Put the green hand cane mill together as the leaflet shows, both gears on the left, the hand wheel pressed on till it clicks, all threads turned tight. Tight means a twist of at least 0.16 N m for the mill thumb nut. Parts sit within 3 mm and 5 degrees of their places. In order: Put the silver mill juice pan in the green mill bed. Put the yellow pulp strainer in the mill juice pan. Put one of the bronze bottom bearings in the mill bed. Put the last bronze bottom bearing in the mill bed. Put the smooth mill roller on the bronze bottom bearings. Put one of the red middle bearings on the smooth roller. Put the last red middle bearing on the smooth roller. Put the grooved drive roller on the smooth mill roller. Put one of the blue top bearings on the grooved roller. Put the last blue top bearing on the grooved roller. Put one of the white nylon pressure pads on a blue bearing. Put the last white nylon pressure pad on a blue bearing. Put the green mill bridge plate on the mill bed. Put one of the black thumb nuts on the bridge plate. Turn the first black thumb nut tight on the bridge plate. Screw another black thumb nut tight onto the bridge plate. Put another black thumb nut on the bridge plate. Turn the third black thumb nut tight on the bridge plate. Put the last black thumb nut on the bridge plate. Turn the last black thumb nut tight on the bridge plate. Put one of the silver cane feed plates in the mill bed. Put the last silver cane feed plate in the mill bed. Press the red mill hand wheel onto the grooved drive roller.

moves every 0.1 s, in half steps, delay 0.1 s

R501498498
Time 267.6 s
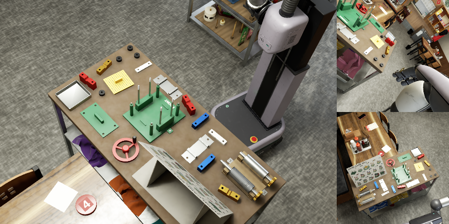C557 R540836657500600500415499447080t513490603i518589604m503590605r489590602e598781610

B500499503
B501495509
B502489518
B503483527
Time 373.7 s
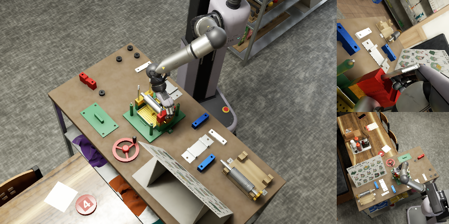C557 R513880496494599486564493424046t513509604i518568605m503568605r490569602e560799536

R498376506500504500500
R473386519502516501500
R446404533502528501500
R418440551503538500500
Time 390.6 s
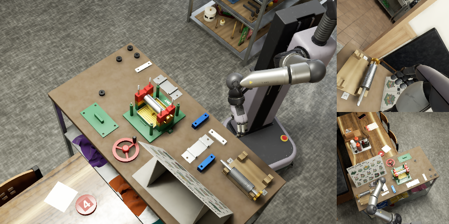C557 R585853460494600496533499406070t512498604i518581605m503580605r489581602e648794490

R520544454501540498500
R524548450501544498500
R526550448500546497500
R526550448500546497500
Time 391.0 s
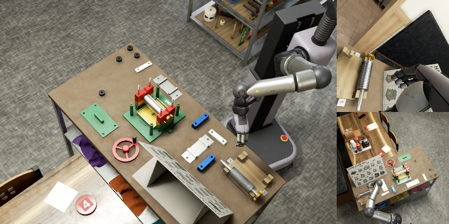C557 R589862451495600499507499400070t512498604i518581605m503580605r489581602e656800486

R526550448498546499500
R526550448500546500500
R526550448498546499500
R526550448500546497500
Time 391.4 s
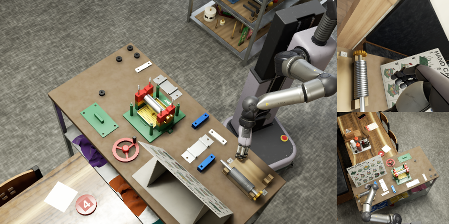C557 R593871441496600500479500402070t512498604i518581605m503580605r489581602e665807483

R524552450500544497500
R524552450498544499500
R523552451498546499500
R523552451498546499500
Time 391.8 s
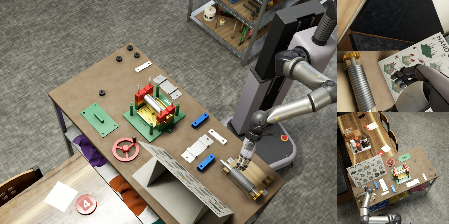C557 R597880432498600501452500412070t512498604i518581605m503580605r489581602e672816481

R522554453498546499500
R521558457498544499500
R516562466497538497500
R512560476496532499500
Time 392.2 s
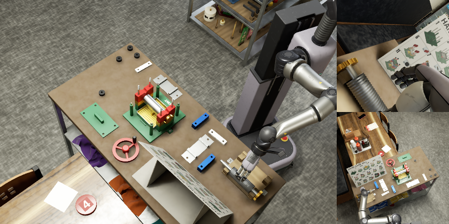C557 R600889425500600501434501425070t512498604i518581605m503580605r489581602e676825480

R506542490497520500500
R504520498
hold
hold
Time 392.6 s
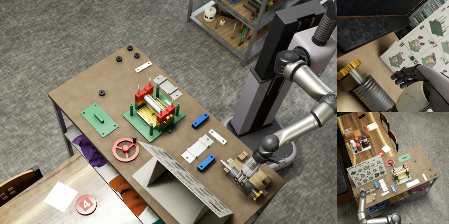C557 R601895423500600500427500431070t512498604i518581605m503580605r489581602e676829479

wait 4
R500496503
hold
hold
R500498503
hold
hold
R499518502
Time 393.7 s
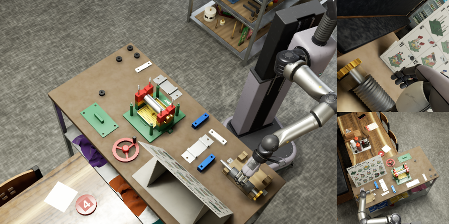C557 R600895424500600500427500431070t512498604i518581605m503580605r489581602e676829479

R499536502498500499500
R499550502
R500550503
R500550503e494532492
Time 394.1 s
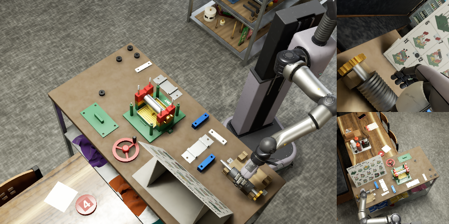C557 R600904424500600500427500431070t512498604i518581605m503580605r489581602e675832478

R500546503e495532493
R502532501e498526496
hold
hold
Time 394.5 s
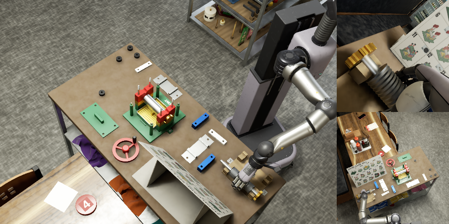C557 R600909424500600500427500431070t512498604i518581605m503580605r489581602e674837477

hold
hold
Rt500514500i500488500m500487500r500487500
Rt500527500i500480500m500486501r499482500
Rt501534499i501483501m499487502r498485501
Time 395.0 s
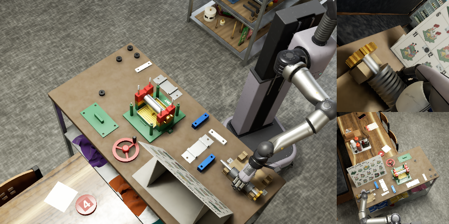C557 R600909424500600500427500431048t512510605i518570606m503571605r489570602e674837477

Rt502530497i501481497m500488501r499488501
Rt502525496i500481496m500487500r500489501
Rt503533490i499482495m500486498r501488500
Rt503536487i499482495m500486497r501486498
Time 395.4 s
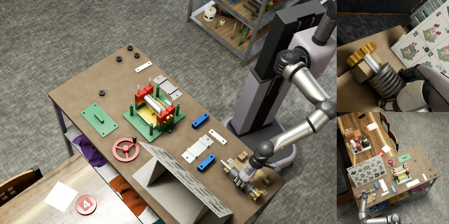C557 R600909424500600500427500431024t513523606i519561605m503559607r488561604e675837477

Rt502536487m501485496r502486497
Rt501536487m501484495
Rt500536487r502487497
hold
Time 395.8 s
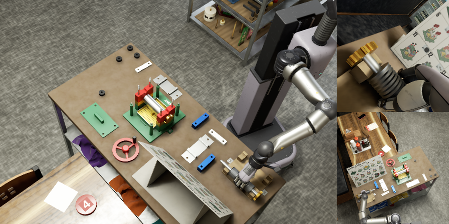C557 R600909424500600499427500431023t512523606i520560605m502557607r488560605e675837477

hold
R500476500
R500454500
R500432500500502500500
R500418503
R502424507
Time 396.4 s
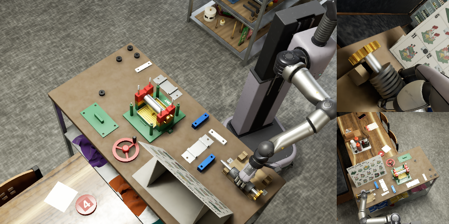C557 R600904423501600500427501432023t512523606i520561605m502558608r488561605e675832478

hold
hold
hold
hold
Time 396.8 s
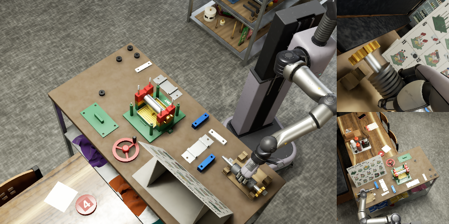C557 R600898423501600500427501432023t512523606i520561605m502558608r488561605e676830478

hold
hold
R502484507
R502482507
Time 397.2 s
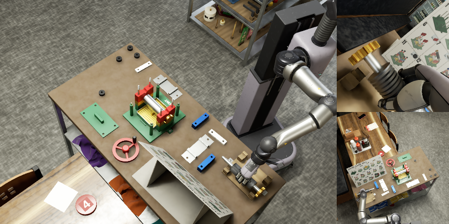C557 R600898423501600500427501432023t512523606i520561605m502558608r488561605e676830478

hold
hold
R503486505
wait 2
R487450518
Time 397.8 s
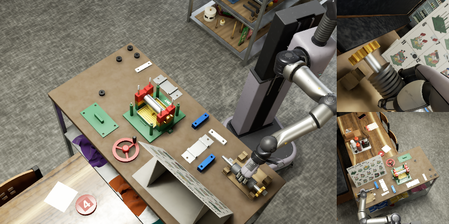C557 R600898424501600500427501432023t512523606i520561605m502558608r488561605e676830479

R470416532
R447396552500500503500e480452504
R435404568e466454500
R422416576e457454498
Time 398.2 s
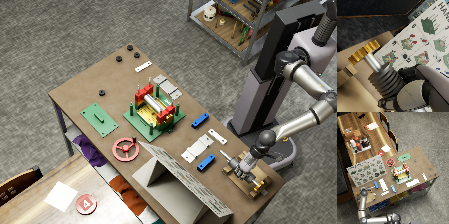C557 R594887429500600500427500432023t512523606i520561605m502558608r488561605e673822479

R415424578e443452496
R413430581502498501500e436454495
R413434584e432458497
R413438584e426460500
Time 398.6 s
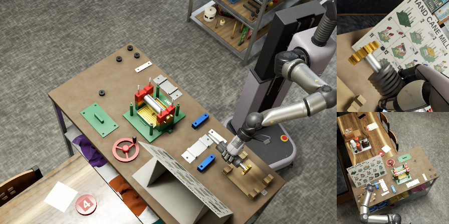C557 R579876442501600501427501431023t512523606i520561605m502558608r488561605e663814479

R412442585500500503500e422462502
R410444584e417466505
R410446584502500504500e414470508
R411450587e410474513
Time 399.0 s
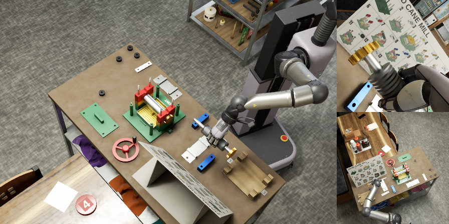C557 R562868456500600501428501431023t512523606i520561605m502558608r488561605e648808479

R411450587e406476518
R411452587e404480523
R409454585
R411458587502498504500
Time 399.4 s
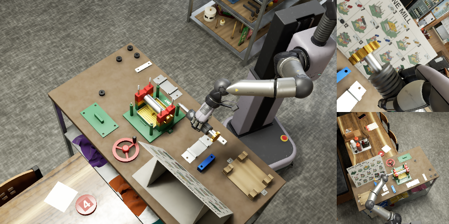C557 R543861473500600501428501431023t512523606i520561605m502558608r488561605e632804483

R409460588
R409462588
R408464587
R408470587
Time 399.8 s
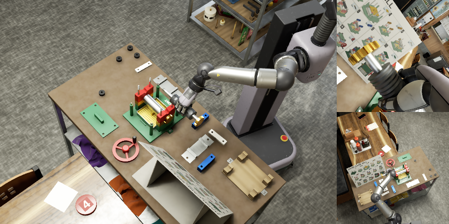C557 R528857486499600502429501430023t512523606i520561605m502558608r488561605e614804490

R408478587
R412492585502500504500
R417510579
R439542559
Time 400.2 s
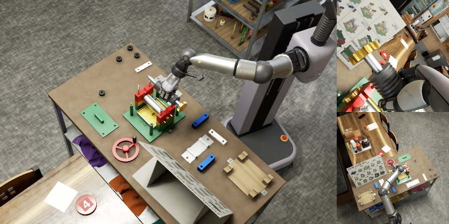C557 R511857501499600502428501430023t512523606i520561605m502558608r488561605e597809501

R465568535e452556519
R487580515
R499574504
R504546501
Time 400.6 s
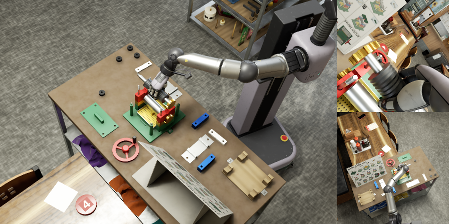C557 R504871507499600502429501430023t512523606i520561605m502558608r488561605e590818504

R507516501
R507492501
hold
hold
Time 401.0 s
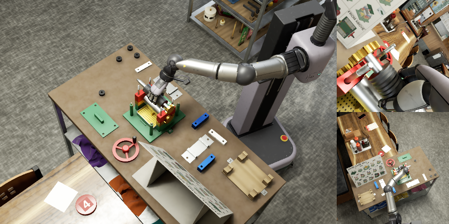C557 R504877507499600502428501430023t512523606i520561605m502558608r488561605e590819504

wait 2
R507484498
R508484496
R510484495
hold
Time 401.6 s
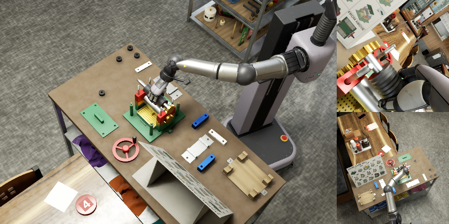C557 R504877507498600502428501430023t512523606i520561605m502558608r488561605e590819503

hold
hold
R504496501
R504506501500500503500
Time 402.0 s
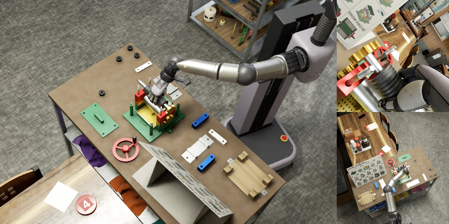C557 R504877507498600502428501430023t512523606i520561605m502558608r488561605e590819503

R504514501
R504516501
R507516501
R507518501
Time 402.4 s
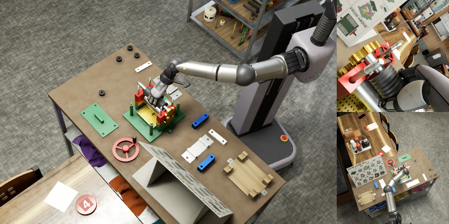C557 R504883507498600502428500430023t512523606i520561605m502558608r488561605e589820503

R506508502
R506498500
hold
hold
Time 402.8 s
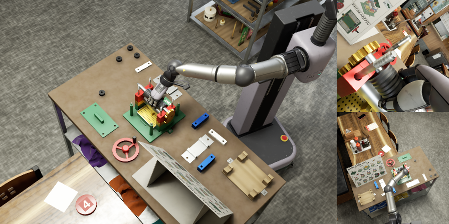C557 R504885507498600502428500430023t512524606i520561605m502558608r488561605e589821503

Rt502519495i500499500m500502500r500505500
Rt501486499i501519500m500516501r499519500
Rt504464495i500519499m500517501r500520500
Rt507463495i500520498m500517500r500520498
R503510503t502475495i499510498m500513497r501507498
